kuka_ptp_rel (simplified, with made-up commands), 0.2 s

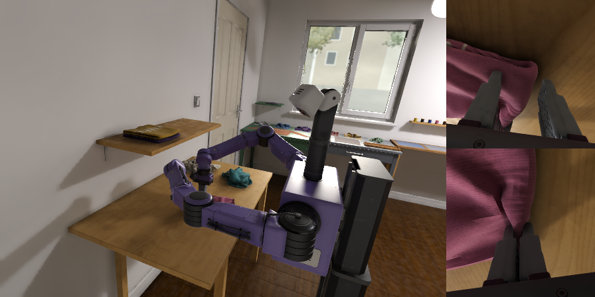R joints 119 34 47 88 94 80 -73, 559 -210 25, 0 0 -100, 100 0 0, 7. L joints 88 4 90 54 -43 -92 -13, 571 -79 40, -13 -37 -92, 99 0 -14, 43. Torso joints 592. Base. Camera 74 826 638, 34 -90 -29, -93 -37 7

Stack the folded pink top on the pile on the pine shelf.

R: PTP_REL {A1 0.31, A2 -0.01, A3 0.04, A4 -0.06, A5 0.11, A6 0.39, A7 -0.26}
R: GRIP(5.3)
L: PTP_REL {A1 -0.69, A2 -0.20, A3 0.59, A4 -0.30, A5 -0.81, A6 -0.10, A7 -0.05}
SET_torso({t1 -3.2})
